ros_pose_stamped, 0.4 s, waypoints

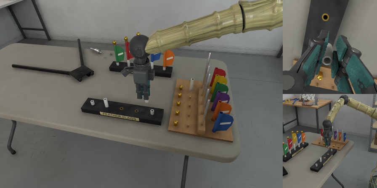R 770 -124 868, 0 -1 -100, 75 -66 0, 16. Camera 235 129 1394, 68 -31 -66, -45 -89 -5
pose: {position: {x: 0.7697, y: -0.1241, z: 0.8681}, orientation: {x: 0.911, y: 0.412, z: -0.003, w: 0.002}}
gripper: {position: 0.0160}

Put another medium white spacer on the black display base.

pose: {position: {x: 0.7749, y: -0.0792, z: 0.8307}, orientation: {x: 0.911, y: 0.412, z: 0.001, w: 0.001}}
gripper: {position: 0.0001}
